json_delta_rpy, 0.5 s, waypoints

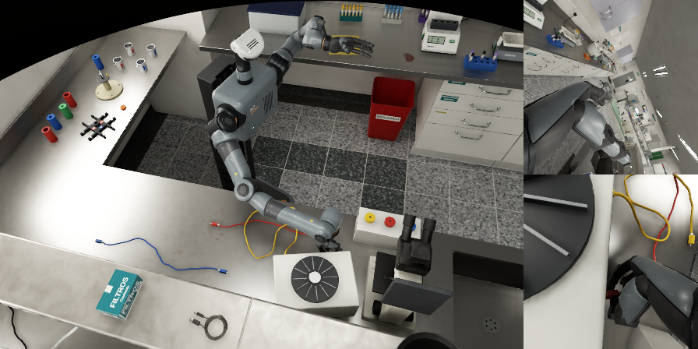R 707 -326 74, 67 -1 -74, -74 -10 -67, 0, tips 10 35 107, 25 57 110, 6 45 64, -14 43 57. L 413 315 543, 88 -45 17, -48 -85 24, 96, tips 17 13 122, 29 -106 123, 6 -107 125, -18 -107 121. Base. Camera 889 -934 1520, -38 44 -82, 81 58 -7

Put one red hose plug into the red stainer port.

{"right": {"rotation": {"roll": 0.0, "pitch": 0.0, "yaw": -0.1}, "grip": 0.18, "thumb": {"thumb_x": 9.6, "thumb_y": -12.8, "thumb_z": 1.3}, "index": {"index_x": 1.2, "index_y": 12.5, "index_z": -1.5}, "middle": {"middle_x": 0.0, "middle_y": -0.7, "middle_z": 11.1}, "ring": {"ring_x": 0.3, "ring_y": -2.6, "ring_z": 11.4}}, "left": {"position": {"x": 0.8, "y": -1.9, "z": 0.2}, "rotation": {"roll": 0.1, "pitch": 0.0, "yaw": 0.0}}, "base": {"forward": 0.1, "left": 0.0, "turn_left": 0.0}}
